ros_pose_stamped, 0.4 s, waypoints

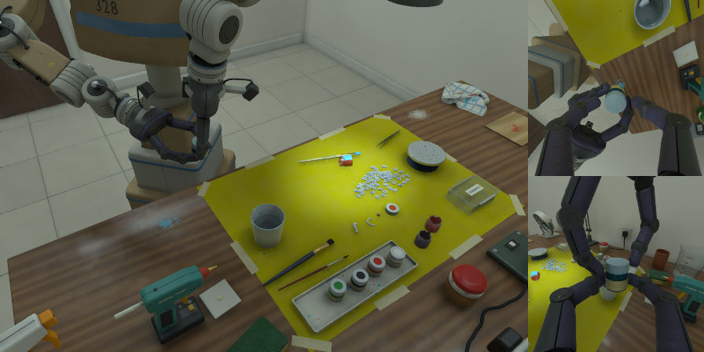R 425 282 961, 26 94 -21, 97 -26 1, 23, tips 0 -19 145, 0 20 146. L 428 291 987, -5 -21 -98, 93 34 -12, 43, tips 0 30 146, 0 -29 146. Camera 923 525 1396, -71 -16 -68, -23 97 1
right_pose: {position: {x: 0.4246, y: 0.2819, z: 0.9614}, orientation: {x: -0.615, y: -0.477, z: -0.501, w: 0.379}}
right_gripper: {position: 0.0229}
right_thumb: {thumb_x: 0.0000, thumb_y: -0.0193, thumb_z: 0.1454}
right_index: {index_x: 0.0000, index_y: 0.0202, index_z: 0.1460}
left_pose: {position: {x: 0.4284, y: 0.2908, z: 0.9872}, orientation: {x: 0.564, y: 0.819, z: -0.101, w: 0.037}}
left_gripper: {position: 0.0425}
left_thumb: {thumb_x: 0.0000, thumb_y: 0.0300, thumb_z: 0.1457}
left_index: {index_x: 0.0000, index_y: -0.0292, index_z: 0.1460}

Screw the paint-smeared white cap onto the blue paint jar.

right_pose: {position: {x: 0.4247, y: 0.2818, z: 0.9619}, orientation: {x: -0.615, y: -0.477, z: -0.501, w: 0.379}}
right_gripper: {position: 0.0080}
right_thumb: {thumb_x: 0.0000, thumb_y: 0.0039, thumb_z: 0.1344}
right_index: {index_x: 0.0000, index_y: -0.0141, index_z: 0.1287}
left_pose: {position: {x: 0.4276, y: 0.2917, z: 0.9876}, orientation: {x: 0.559, y: 0.822, z: -0.102, w: 0.035}}
left_gripper: {position: 0.0344}
left_thumb: {thumb_x: 0.0000, thumb_y: 0.0260, thumb_z: 0.1457}
left_index: {index_x: 0.0000, index_y: -0.0251, index_z: 0.1460}
